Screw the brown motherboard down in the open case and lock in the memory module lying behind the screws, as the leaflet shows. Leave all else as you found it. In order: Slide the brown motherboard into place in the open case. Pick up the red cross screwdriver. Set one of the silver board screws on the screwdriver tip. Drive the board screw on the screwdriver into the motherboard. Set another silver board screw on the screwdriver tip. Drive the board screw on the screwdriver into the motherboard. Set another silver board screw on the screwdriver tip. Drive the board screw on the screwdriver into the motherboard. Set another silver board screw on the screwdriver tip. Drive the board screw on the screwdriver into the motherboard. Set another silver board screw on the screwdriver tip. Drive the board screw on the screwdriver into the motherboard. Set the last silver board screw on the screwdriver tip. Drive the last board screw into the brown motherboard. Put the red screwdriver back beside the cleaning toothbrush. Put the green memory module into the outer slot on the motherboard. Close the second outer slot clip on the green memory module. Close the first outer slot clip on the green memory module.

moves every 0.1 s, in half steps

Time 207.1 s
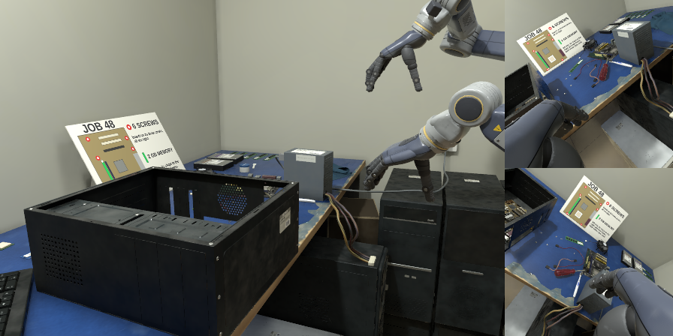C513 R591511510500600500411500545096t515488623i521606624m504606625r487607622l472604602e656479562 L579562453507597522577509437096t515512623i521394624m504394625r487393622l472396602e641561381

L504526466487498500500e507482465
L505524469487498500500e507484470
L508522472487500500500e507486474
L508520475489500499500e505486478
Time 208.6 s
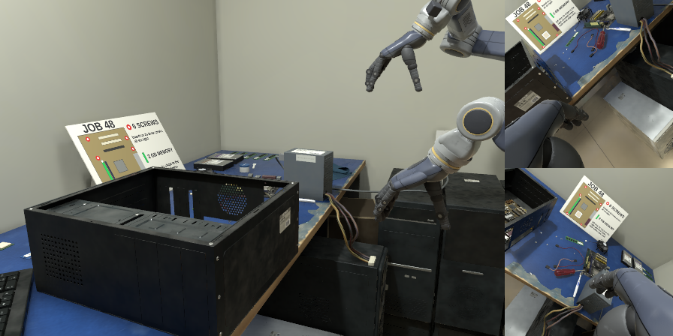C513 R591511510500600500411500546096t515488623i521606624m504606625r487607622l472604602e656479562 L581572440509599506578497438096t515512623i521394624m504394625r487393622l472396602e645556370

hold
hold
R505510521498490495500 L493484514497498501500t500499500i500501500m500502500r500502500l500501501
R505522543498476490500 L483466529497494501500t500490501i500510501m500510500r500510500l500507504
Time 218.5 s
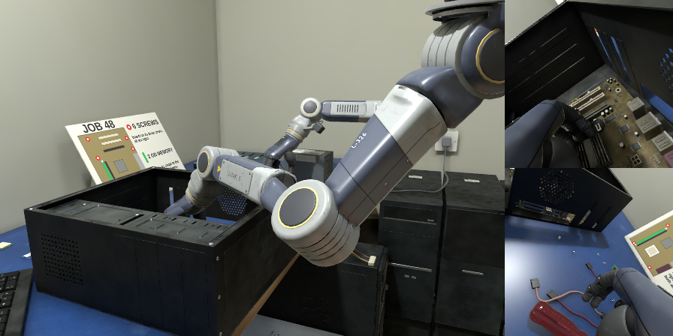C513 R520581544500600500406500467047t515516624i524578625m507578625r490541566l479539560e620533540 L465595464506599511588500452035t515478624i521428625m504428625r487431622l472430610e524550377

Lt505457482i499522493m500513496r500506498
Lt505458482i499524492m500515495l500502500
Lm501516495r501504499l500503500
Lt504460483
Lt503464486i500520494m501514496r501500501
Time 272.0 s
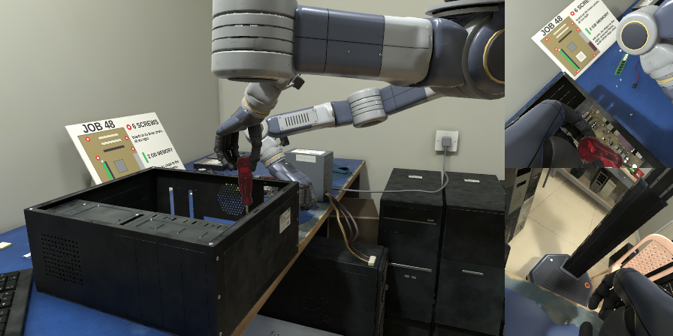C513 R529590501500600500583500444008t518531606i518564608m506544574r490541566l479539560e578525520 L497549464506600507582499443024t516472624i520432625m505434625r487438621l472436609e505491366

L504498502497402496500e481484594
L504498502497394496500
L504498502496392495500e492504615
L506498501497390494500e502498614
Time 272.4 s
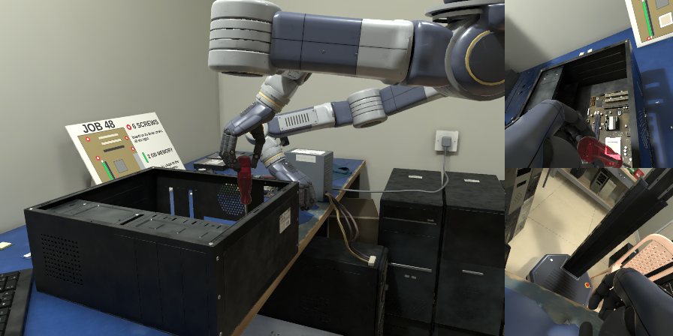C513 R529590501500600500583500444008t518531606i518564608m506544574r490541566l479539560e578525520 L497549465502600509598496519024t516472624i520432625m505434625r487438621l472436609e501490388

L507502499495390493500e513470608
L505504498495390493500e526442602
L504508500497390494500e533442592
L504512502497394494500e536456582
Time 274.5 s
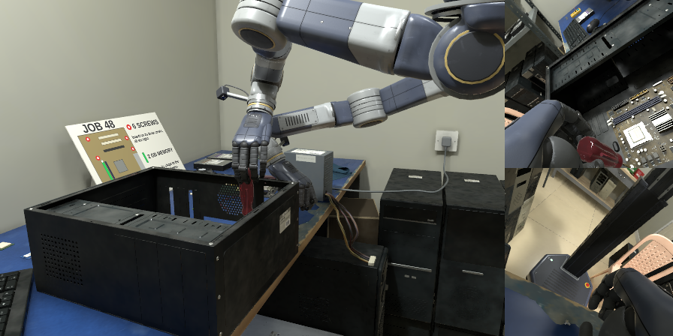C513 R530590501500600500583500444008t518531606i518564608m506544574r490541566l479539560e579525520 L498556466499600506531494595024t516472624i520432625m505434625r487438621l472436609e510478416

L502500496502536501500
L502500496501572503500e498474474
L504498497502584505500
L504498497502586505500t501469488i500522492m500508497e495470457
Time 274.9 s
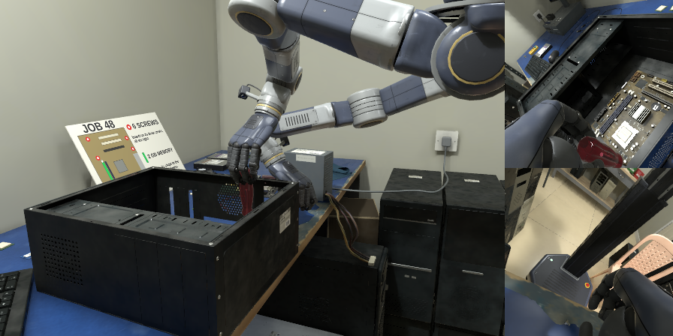C513 R530590501500600500583500444008t518531606i518564608m506544574r490541566l479539560e579525520 L498556465501600507574495567024t516472624i520432625m505434625r487438621l472436609e509473411

L504500497503586504500
L501500498503584504500e483498433
L501498498503584504500
L501500498503584504500e486510418
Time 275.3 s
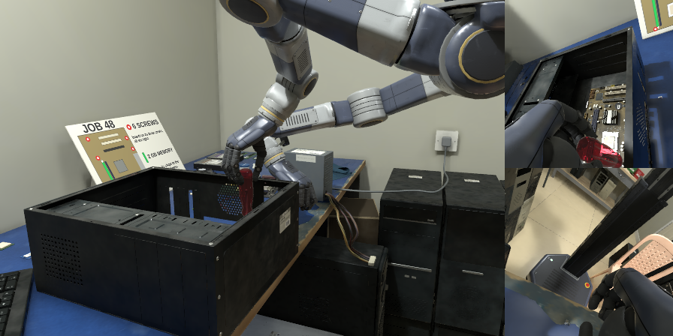C513 R529590501500600500583500444008t518531606i518564608m506544574r490541566l479539560e578525520 L498556465503600508600497507024t514472624i521433625m504433625r487438621l472436609e506471397

L502500496503584504500t504470488e488520410
L504500497503584504500e490538402
L503500499503584504500e493556397
L500500500503584504500
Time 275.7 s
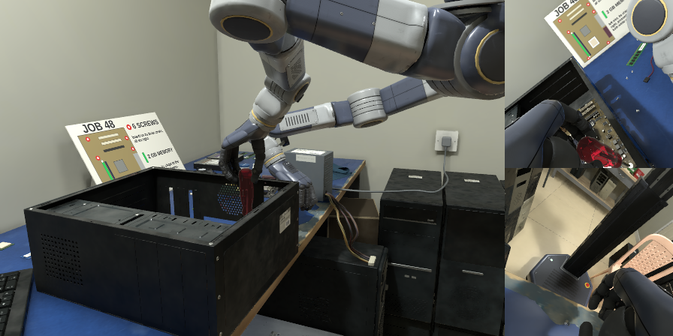C513 R530590501500600500583500444008t518531606i518564608m506544574r490541566l479539560e579525520 L498557465505600506583500445024t514472624i521433625m504433625r487438621l472436609e504478376

L498500499503578504500e508528432
L501500498501570503500
L501500498502564501500t505470488
L500500500504560502500
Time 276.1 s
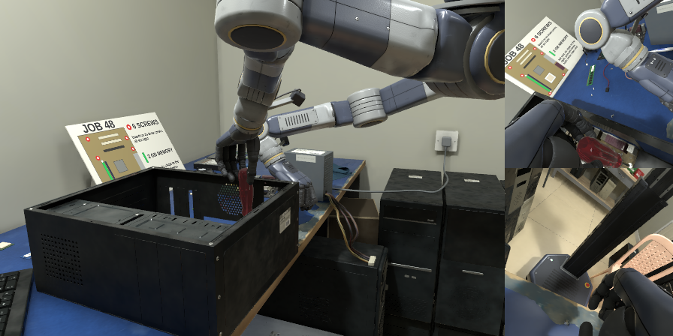C513 R530590501500600500583500444008t518531606i518564608m506544574r490541566l479539560e579525520 L498557465505600505543502410024t514472624i521433625m504433625r487438621l472436609e506481364

L500498500503556504500
L500498500501558503500
L502500501501564503500
L502500501503570504500e492578516
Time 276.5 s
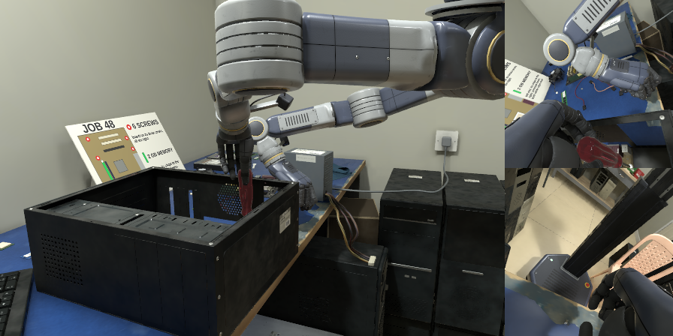C513 R529590501500600500583500444008t518531606i518564608m506544574r490541566l479539560e579525520 L498557465506600504498504400024t515472624i521433625m504433625r487438621l472436609e506494361

L502498501502578505500
L504498502502584505500e486544553
L504500502502586505500
L504498502502586505500t505469488e484514582
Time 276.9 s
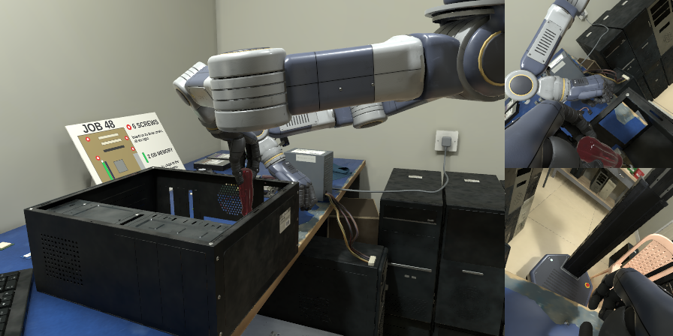C513 R529590501500600500583500444008t518531606i518564608m506544574r490541566l479539560e579526520 L497557465505600503439505421024t515472624i521433625m504433625r487438621l472436609e503505371

L504498502502586505500
L504498502502586505500e491494599
L504500502502586505500
L504498502501586507500e504482601
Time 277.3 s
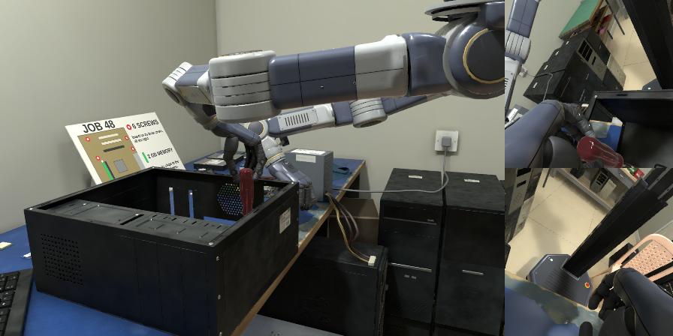C513 R529590501500600500583500444008t518531606i518564608m506544574r490541566l479539560e579525520 L498557465503600503403504475024t515472624i521432625m504434625r487438621l472436609e502505390

L504498500501586507500
L503498499499578506500
L503498499500548504500e509488557
hold
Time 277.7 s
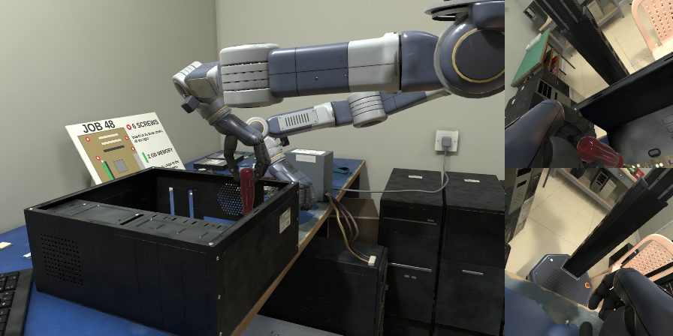C513 R530590502500600500583500444008t518531606i518564608m506544574r490541566l479539560e579525520 L498556466502600502402501520024t515472624i521432625m504434625r487438621l472436609e503502405

L502498496499502502500
hold
Lt505470488
hold
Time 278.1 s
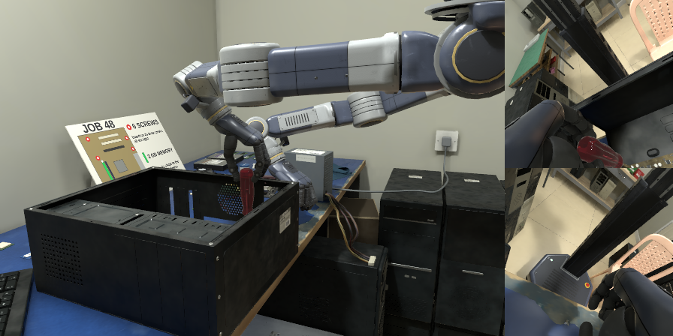C513 R529590501500600500583500444008t518531606i518564608m506544574r490541566l479539560e579525520 L498556465501600502402501521024t516472624i521432625m504434625r487438621l472436609e503501406

Le503518508
hold
L501494498e503510508
L501486498e502498505
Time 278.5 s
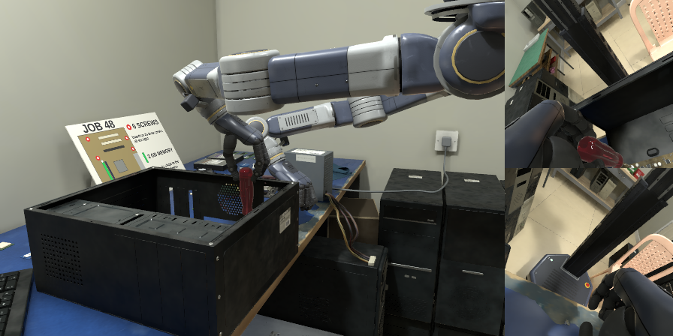C513 R529590501500600500583500444008t518531606i518564608m506544574r490541566l479539560e579525520 L497556466501600502402501521024t516472624i521432625m504434624r487438621l472436609e504504406

L504480497498472499500e496496478
L502474496497426496500e489508435
L500474496498400495500e489516404
L499476493498392495500e496522392
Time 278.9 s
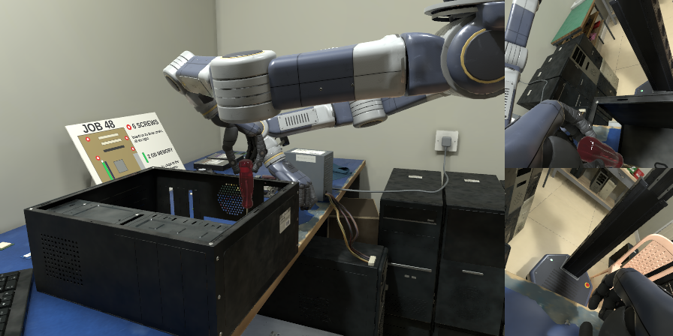C513 R529590502500600500583500444008t518531606i518564608m506544574r490541566l479539560e579525520 L497551465503600501406503465024t516472624i521432625m504434624r487438621l472436609e502505393

L501482494498390495500
L501488498498390495500
L503494499498392495500e518508405
L503498499500396496500e519490415
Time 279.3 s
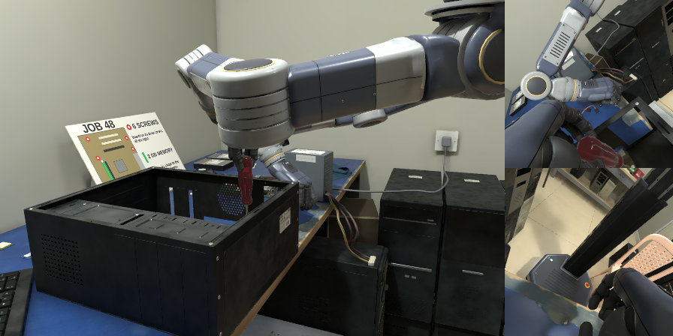C513 R529590501500600500583500444008t518531606i518564608m506544574r490541566l479539560e579525520 L497549464505600502463503407024t517472624i521432625m504434624r487438621l472436609e504509370

L504498500500404496500
L504498500500416496500e510460460
L504498500499426497500
L504498500499428497500
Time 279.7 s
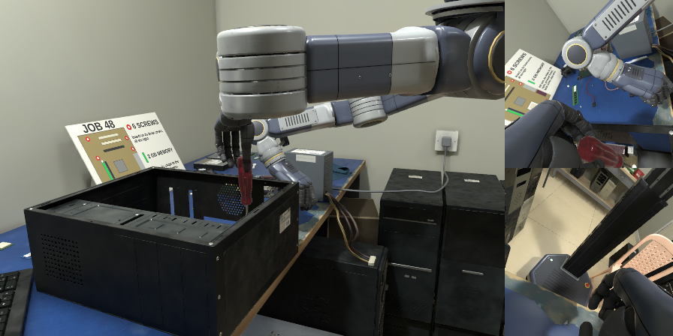C513 R529590501500600500583500444008t518531606i518564608m506544574r490541566l479539560e578525520 L497549464505600504525503403024t517472624i521432625m504434624r487438621l472436609e507500359

L504498500499428497500e496472507
L504498500497428496500
L504498500497424496500
L502498501499416497500e482482556
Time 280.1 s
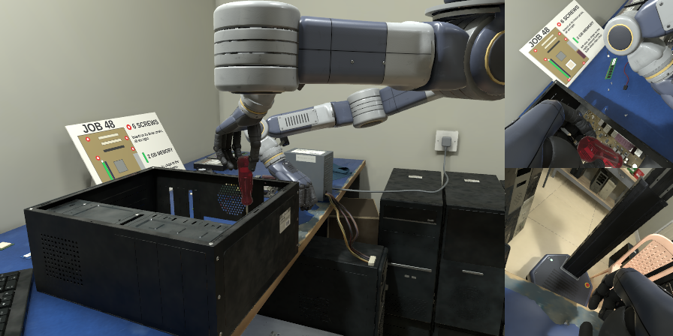C513 R529590501500600500583500444008t518531606i518564608m506544574r490541566l479539560e579525520 L497549464505600506573500432024t517472624i521432625m504434624r487438621l472436609e505494363

L504498502500408496500
L504498502498400495500e480488598
L504500502496394495500
L504498502496390495500e494498619
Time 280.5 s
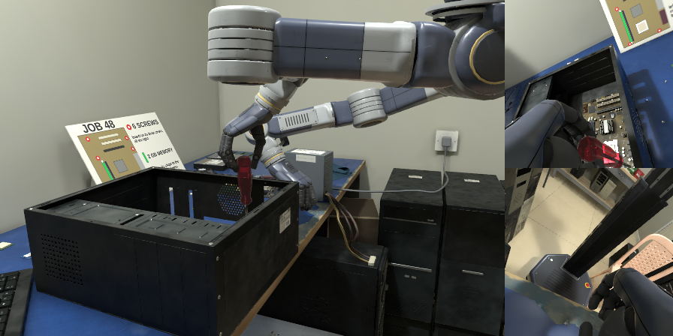C513 R529590501500600500583500444008t518531606i518564608m506544574r490541566l479539560e578525520 L497549465503600509600497502024t517472624i521432625m504434624r487438621l472436609e501492383

L506500501495390493500e505480615
L504502500495390493500e517448606
L504502500494390495500t502470488e528432598
L504508500497390494500e533444587
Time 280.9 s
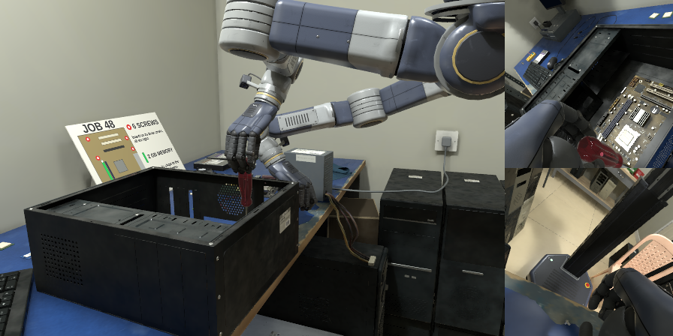C513 R530590501500600500583500444008t518531606i518564608m506544574r490541566l479539560e579525520 L497550465501600507565494576024t516472624i521433625m504434624r487438621l472436609e505483405

L504512502498398495500e532462573
L502514501499438497500e520486544
L503514499500480500500e506504519
L504512497e501508507
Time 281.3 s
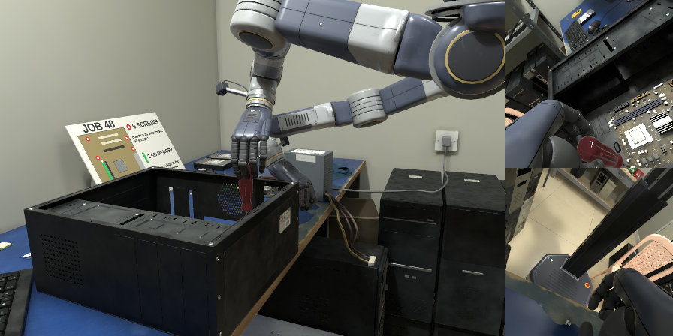C513 R529590502500600500583500444008t518531606i518564608m506544574r490541566l479539560e579525520 L497554465499600506531494595024t516472624i521433625m504434625r487438621l472436609e509478415

L504508497
hold
hold
L500498500
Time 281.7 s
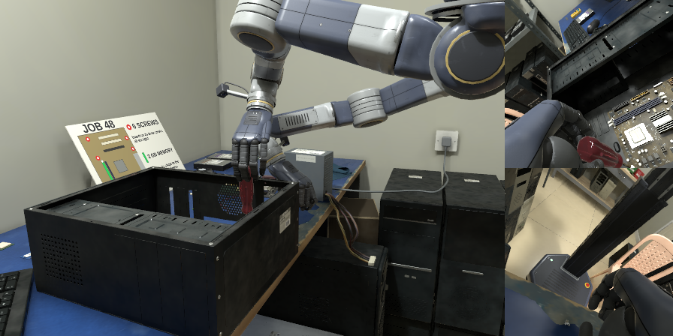C513 R530590501500600500583500444008t518531606i518564608m506544574r490541566l479539560e579525520 L498555465499600506531494595024t516472624i521433625m504434625r487438621l472436609e509479415

hold
hold
L504500497
L504502497
L503502499
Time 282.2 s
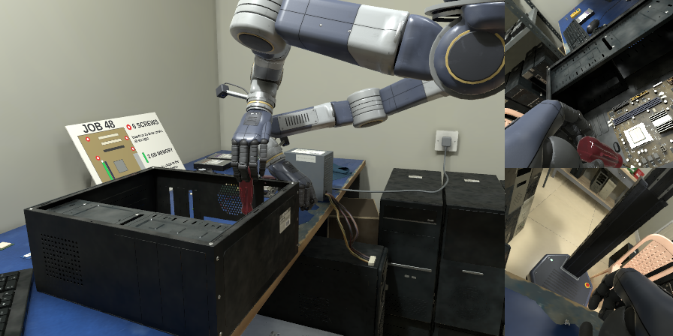C513 R530590501500600500583500444008t518531606i518564608m506544574r490541566l479539560e579525520 L498555465499600506531494595024t516472624i521433625m504434625r487438621l472436609e509479415

L503502499
L503504499
hold
L503500499
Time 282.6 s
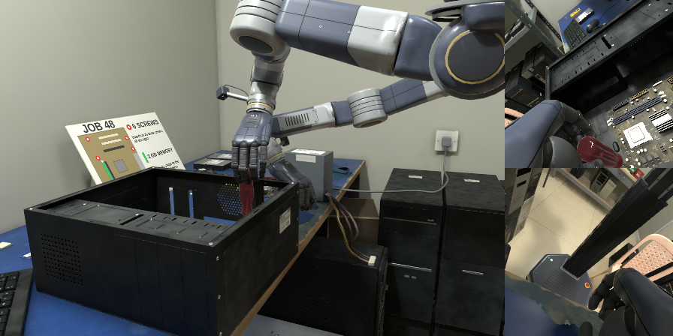C513 R530590501500600500583500444008t518531606i518564608m506544574r490541566l479539560e579525520 L498556465499600506531494595024t516472624i521433625m504434625r487438621l472436609e509480416

hold
hold
L503500499500536500500
L502500496501572503500e496476473
L502498496502584505500
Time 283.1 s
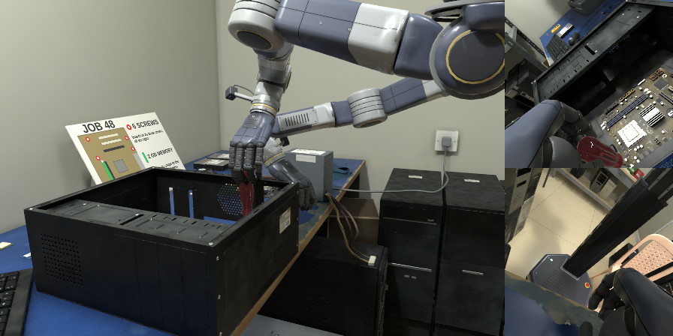C513 R529590502500600500583500444008t518531606i518564608m506544574r490541566l479539560e579525520 L498557466501600507556494583024t516472624i521433625m504434625r487438621l472436609e508477413

L504498497502584505500e495470457
L504498497503584504500
L502500496503584504500e495474441
L502500496503586504500e488496428
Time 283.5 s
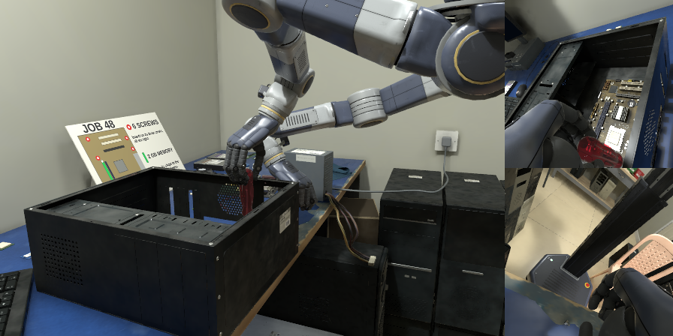C513 R530590501500600500583500444008t518531606i518564608m506544574r490541566l479539560e579525520 L498557465502600507592495539024t516472624i521433625m504434624r487438621l472436609e507471401

L504498497503586504500
L501500498503584504500e491514414
L501500498503584504500e491536405
L501500498503584504500e494554400
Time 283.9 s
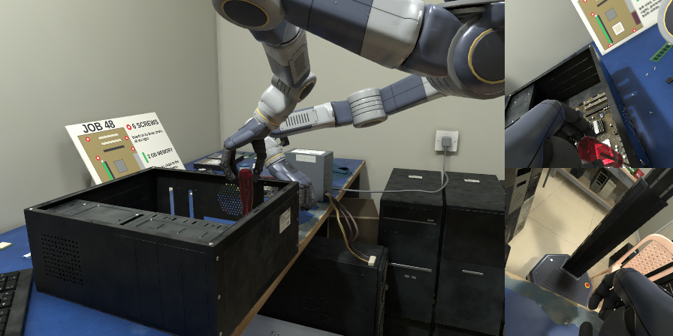C513 R530590501500600500583500444008t518531606i518564608m506544574r490541566l479539560e578525520 L498557465504600506594498466024t516472624i521433625m504434624r487438621l472436609e505474382

L501500498503582504500
L501500498503576504500e507536427
L500500500504570502500
L500500500502566501500
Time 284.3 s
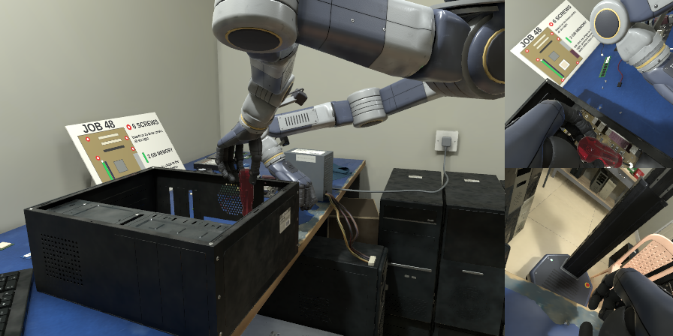C513 R529590501500600500583500444008t518531606i518564608m506544574r490541566l479539560e578525520 L498557465505600506559502419024t516472624i521433625m504434624r487438621l472436609e506481365

L497498501501560503500
L499498502503556504500
L500498500503558504500e496556491
L500498500501564503500
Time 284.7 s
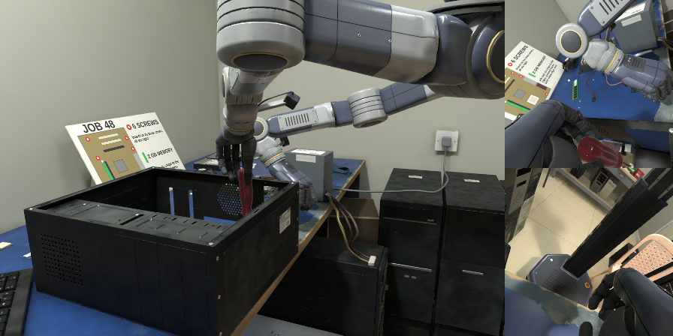C513 R529590501500600500583500444008t518531606i518564608m506544574r490541566l479539560e578525520 L497557465505600505518504402024t516472624i521433625m504434624r487438621l472436609e506488361

L502498501501568503500
L504500502503574504500e490562528
L504500502502582505500t504470488
L504498502502586505500
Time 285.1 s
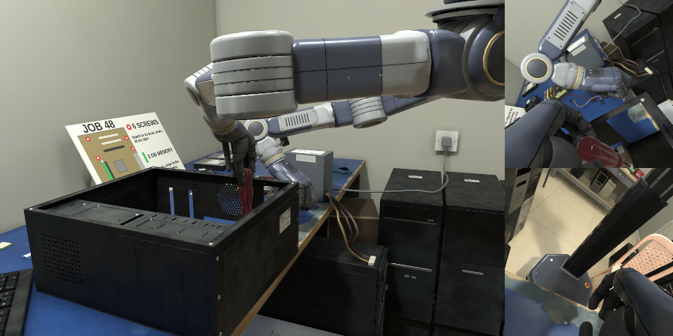C513 R529590501500600500583500444008t518531606i518564608m506544574r490541566l479539560e579525520 L497557465505600503462505408024t516472624i521433625m504434624r487438621l472436609e504502367

L504498502502586505500e484518582
L504498502502586505500
L504498502502586505500e491490595
L504500502502586505500
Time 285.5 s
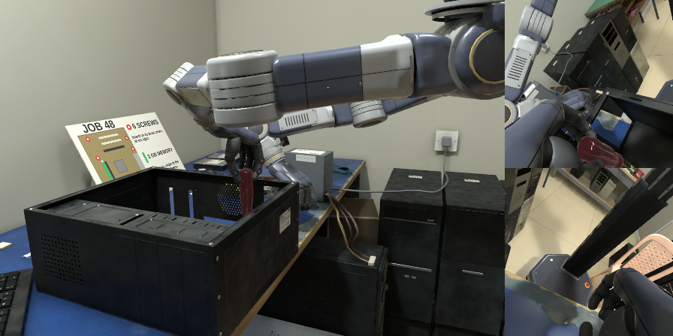C513 R529590501500600500583500444008t518531606i518564608m506544574r490541566l479539560e579525520 L497557465504600503413505451024t516472624i521433625m504434624r487438621l472436609e501504385

L504498502501586507500
L504498500499586506500e511480596
L504498500500580504500
L503498499500552504500
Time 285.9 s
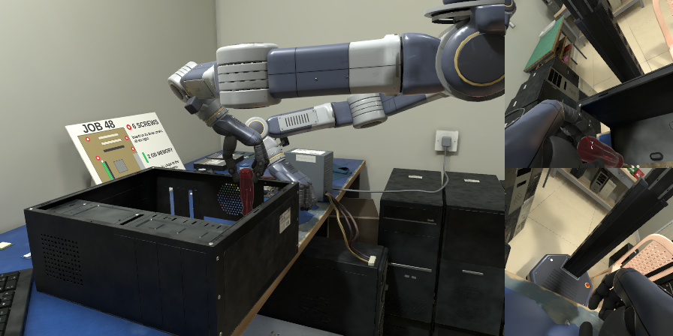C513 R529590501500600500583500444008t518531606i518564608m506544574r490541566l479539560e579526520 L498557466502600502401502513024t516472624i521432625m504434624r487438621l472436609e503501404

hold
hold
hold
L503498499500500500500
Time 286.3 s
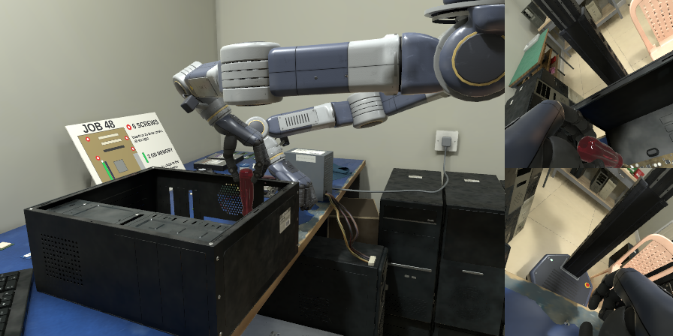C513 R529590501500600500583500444008t518531606i518564608m506544574r490541566l479539560e579525520 L497557465501600502402501521024t516472624i521432625m504434624r487438621l472436609e503501406

hold
Le502508510
Le503520506
hold
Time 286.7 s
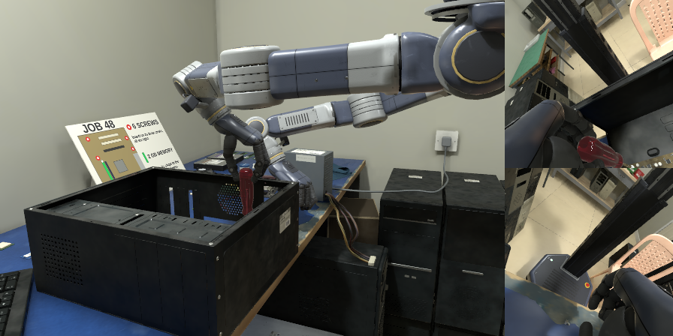C513 R529590502500600500583500444008t518531606i518564608m506544574r490541566l479539560e579525520 L497557466502600502402501521024t516472624i521432625m504434624r487438621l472436609e504503406

L502492496
L501482498500494500500
L501476498498454499500
L502474496497412496500e487508417
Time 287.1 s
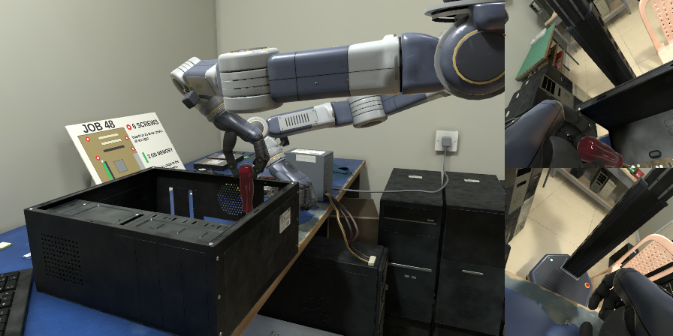C513 R530590502500600500583500444008t518531606i518564608m506544574r490541566l479539560e579525520 L497554466501600502400501506024t516472624i521432625m504434624r487438621l472436609e503503402

L501474494498394495500
L499476493498390495500
L500484496498390495500
L503494499498390495500
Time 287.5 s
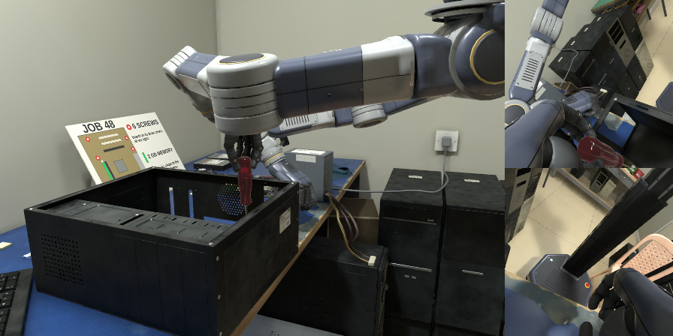C513 R529590501500600500583500444008t518531606i518564608m506544574r490541566l479539560e579525520 L497550465503600501421503439024t516472624i521432625m504434624r487438621l472436609e502507378

L504498500501394494500e519502406
L504498500500400496500
L503496499500410496500
L504496500500420496500e509456466
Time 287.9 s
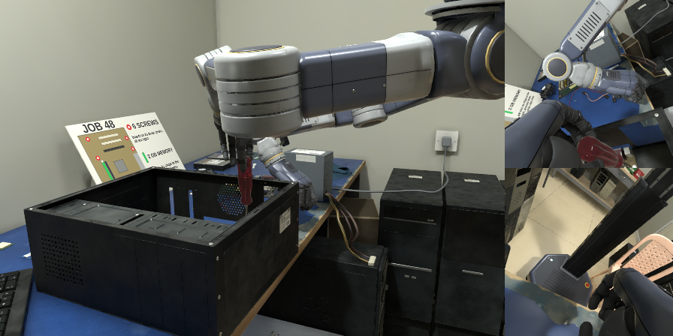C513 R530590501500600500583500444008t518531606i518564608m506544574r490541566l479539560e579525520 L497549465505600503495504400024t516472624i521432625m504434624r487438621l472436609e506504361

L504498500499426497500
L504498500499430497500e501426498
L504500500497430496500
L506500501497432496500
